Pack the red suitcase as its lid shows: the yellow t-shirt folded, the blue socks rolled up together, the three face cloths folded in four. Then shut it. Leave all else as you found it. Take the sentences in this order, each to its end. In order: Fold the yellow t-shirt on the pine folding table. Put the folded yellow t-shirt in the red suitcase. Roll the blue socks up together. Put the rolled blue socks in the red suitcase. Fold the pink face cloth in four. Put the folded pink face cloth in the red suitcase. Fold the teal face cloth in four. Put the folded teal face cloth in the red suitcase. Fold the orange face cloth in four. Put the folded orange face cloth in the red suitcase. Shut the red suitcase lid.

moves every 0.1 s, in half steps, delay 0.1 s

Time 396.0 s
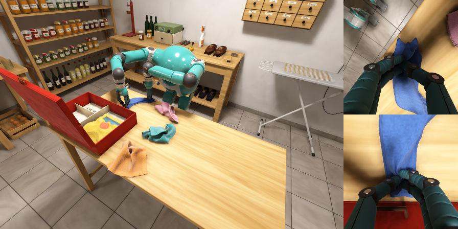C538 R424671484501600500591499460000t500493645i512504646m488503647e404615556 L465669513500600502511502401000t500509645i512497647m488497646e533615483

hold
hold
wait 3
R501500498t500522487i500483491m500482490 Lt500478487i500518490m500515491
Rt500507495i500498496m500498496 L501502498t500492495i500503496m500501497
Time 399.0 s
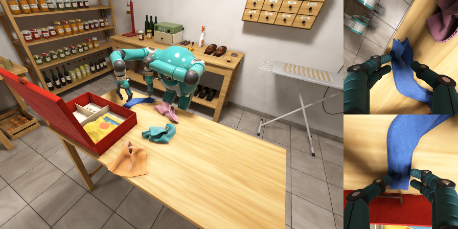C538 R426657489501600499595499469035t500473646i512525646m488525646e401607560 L467656510500600500499500400035t500527645i512475647m488474647e536608483

R511484538502490501500 L515484492500510500500
R507490528500494500500 L511490494498508499500
R504496515 L506496496
hold
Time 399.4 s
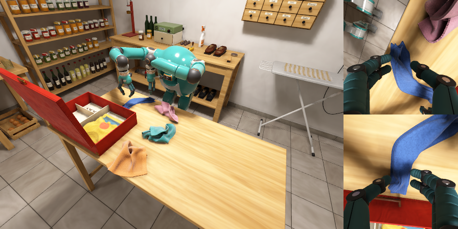C538 R428654495500600500597500474035t500473646i512525646m488525646e398606563 L470653509500600500492500400035t500527645i512475647m488474647e539607483

hold
R500500500
R502500501t500504500i500497500m500497500 L502500501
R513502506500496500500t500506498m500496499 L513494495500504500500
R527502513500492500500t500503500m500497500 L527490488500508500500
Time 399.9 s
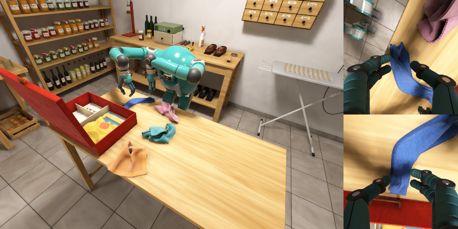C538 R428654496500600500597500474034t500474646i512525646m488525646e398606563 L470653509500600500492500400035t500527645i512475647m488474647e539607483

R542504519500488500500t500506498i500496499m500496499 L542486480502512501500
R551506524502486501500t500511497i500492498m500492498 L551482475502516501500
R553508524502486501500t500498501i500500501m500500501 L554480474500518500500
R551508524500486500500i500502501 L554482474500516500500
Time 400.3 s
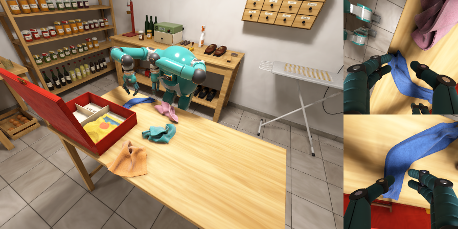C538 R436655500500600500598500482020t500482644i512520645m488519645e398606563 L479650505500600500483500401035t500527645i512475647m488474647e548606481

R548510520500486500500t500493502 L554486474500516500500
R548510520500486500500m500502500e511494490 L555486472500516500500
R547510517502486501500 L554486470500516500500
R545510517502486501500 L551488471500518500500
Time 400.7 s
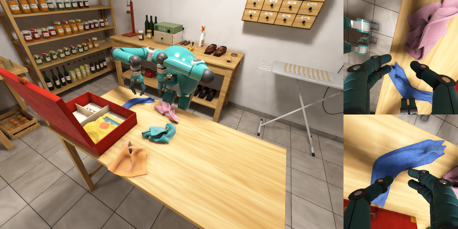C538 R447657505500600500600500493027t500477646i512521646m488521647e400606561 L490646500500600500471500404035t500527645i512475647m488474647e561606481

R543514516501488503500 L552492469501518498500
R543514516500490504500 L552490469500518500500
R542514515499490506500 L554492470500520500500
R541516512499490506500 L554492470500520500500
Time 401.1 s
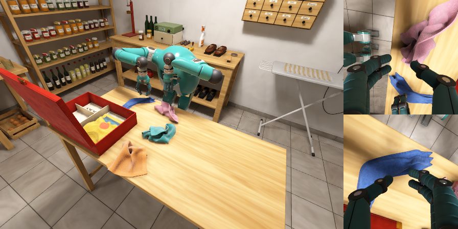C538 R458660508497600500600503503028t500477646i512522646m488522646e405606557 L503644492499600500457500410035t500527645i512475647m488474647e576606483

R539518511499492506500 L553492467500518500500
R539520511500492504500 L552492465500518500500
R537520511500490504500 L552494465498520499500
R533520509500490504500 L550494468498520499500
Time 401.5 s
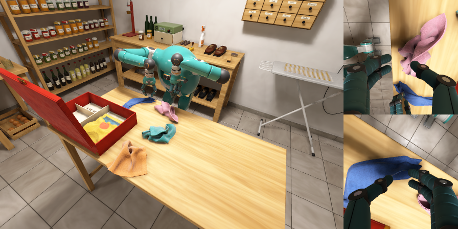C538 R465663511493600499599507509028t500477646i512522646m488522646e408607554 L513642486500600501446500416035t500527645i512475647m488474647e585606486

R528516506500492504500 L540496475500514500500
R520512505500494504500 L529498480500510500500
R510506502 L515500487
hold
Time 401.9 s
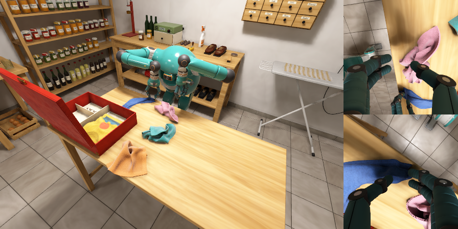C538 R472667512489599499598511515028t500477646i512522646m488522646e413608550 L523641480500600500436500423035t500527645i512475647m488474647e593606490

hold
hold
hold
R498504499
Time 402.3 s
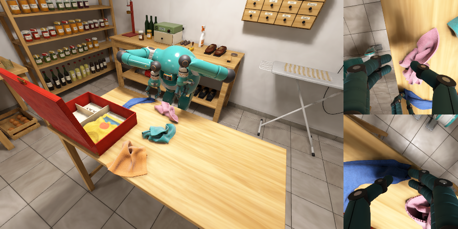C538 R472667512489599499598511515028t500477646i512522646m488522646e413608550 L523641480500600500436500423035t500527645i512475647m488474647e593606490

R498510499499500497500
R498514499
R498514499500502496500
R499516497
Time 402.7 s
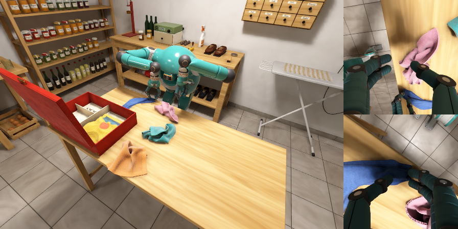C538 R471669512491600499599509515028t500477646i512522646m488522646e412610550 L523641480500600500436500423035t500527645i512475647m488474647e593606490

R499514497502500496500
R498512499501500498500
R498508499
R498506499
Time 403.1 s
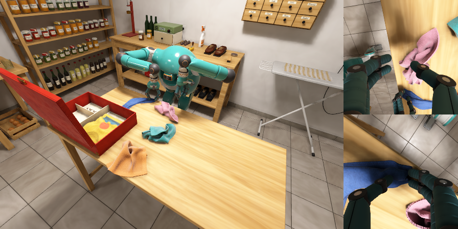C538 R471672512493600499599507514028t500477646i512522646m488522646e411612551 L523641480500600500436500423035t500527645i512475647m488474647e593606490

hold
R500500500
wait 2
R500502500
R500504500
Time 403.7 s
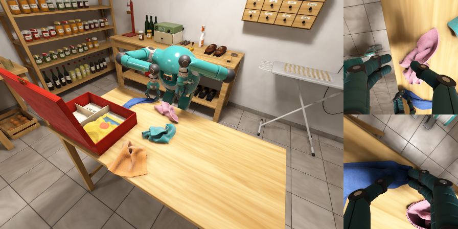C538 R471672512493600499599507514028t500477646i512522646m488522646e411612551 L523641480500600500436500423035t500527645i512475647m488474647e593606490

R500506500501500498500
R500506500
hold
R500504500
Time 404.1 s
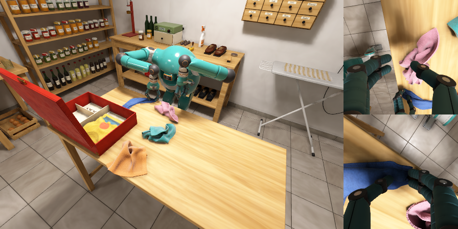C538 R471673512493600499599507514027t500477645i512522646m488522646e411613551 L523641480500600500436500423035t500527645i512475647m488474647e593606490

hold
R500504500
hold
Ri500501500
hold
Ri500501501
hold
Rt500504500i500496500m500495500
R497504501t500505500i500495500
R496506500i500495500
R496504500t500505500i500495500m500495500
R496504500t500505500i500495500m500495500
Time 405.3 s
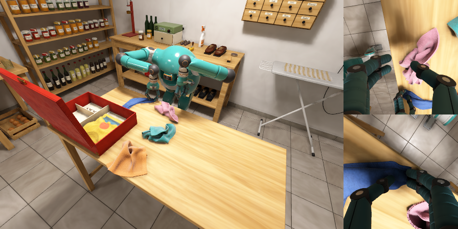C538 R470673512493600499599507514020t500480645i512517646m488518646e411613551 L523641480500600500436500423035t500527645i512475647m488474647e593606489

R496504500t500505500i500495500m500495500
R496504500t500505500i500495500m500495500
R496506500t500505500i500495500m500495500
R496506500t500505500i500495500m500495500
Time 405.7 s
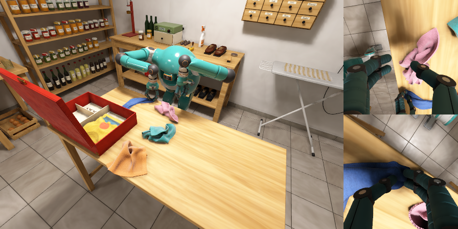C538 R469673512493600499599507514010t500485646i512512647m488513647e410613551 L523641480500600500436500423035t500527645i512475647m488474647e593606490

R496504500t500503500i500495500m500495500
Rt500499500i500494500m500495500
R498506499i500494500m500494500
R496506500i500494500m500494500
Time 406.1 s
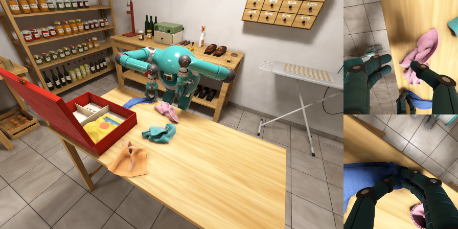C538 R469673511493600499599507514002t500488646i512507647m488507647e410613552 L523641480500600500436500423035t500527645i512475647m488474647e593606489

R494504499t500501500i500496499m500496499
R494504499t500511495i500491495m500492495
R496506500t500521490i500483491m500485492
Rt500526485i500479488m500482489
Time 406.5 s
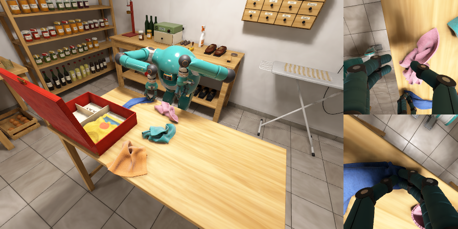C538 R468673511493600499599507514000t500490644i512503647m488500645e409613552 L523641480500600500436500423035t500527645i512475647m488474647e593606490

Rt500524486m500486492
R500504500
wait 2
R498498499
R498496499499500497500
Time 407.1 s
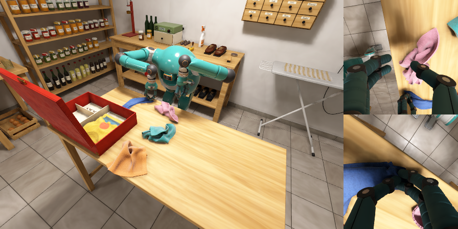C538 R468673511493600499599507514000t500492644i512503647m488495643e409613552 L523641480500600500436500423035t500527645i512475647m488474647e593606490

R498492499500500496500
R497488501500500496500
R496486500500500496500
R498484499500500496500
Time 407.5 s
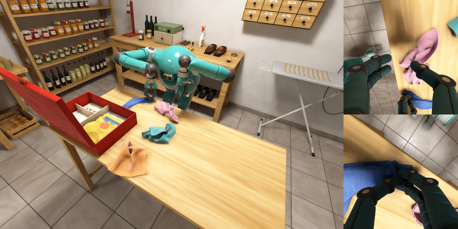C538 R467671511496600499599504514000t500492644i512503647m488495643e408613553 L523641480500600500436500423035t500527645i512475647m488474647e593606490

R498484499502500496500
R498486499502500496500
R496490498
R498492499499500497500
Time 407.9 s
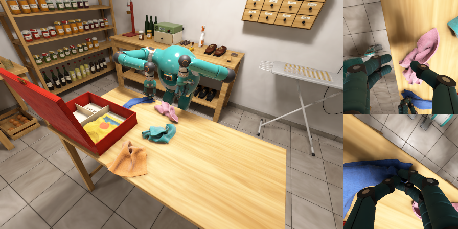C538 R467668511499600500599501514000t500492644i512503647m488495643e407612554 L523641480500600500436500423035t500527645i512475647m488474647e593606490

hold
R500498500
hold
hold
R500500500501500498500
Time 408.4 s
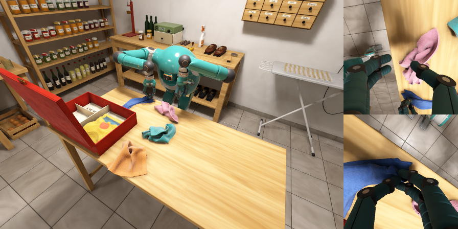C538 R466667511500600499599500514000t500492644i512503647m488495643e406612554 L523641480500600500436500423035t500527645i512475647m488474647e593606490

R497500501502500496500
R496500500501500494500
R496500498502500492500
R496500498502500492500
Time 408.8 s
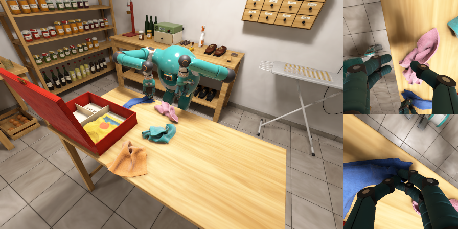C538 R466667511503600500599497514000t500492644i512503647m488495643e405612555 L523641480500600500436500423035t500527645i512475647m488474647e593606490

R496500500502500492500
R496500500502500492500
R498500499502500492500
R498500499502500492500
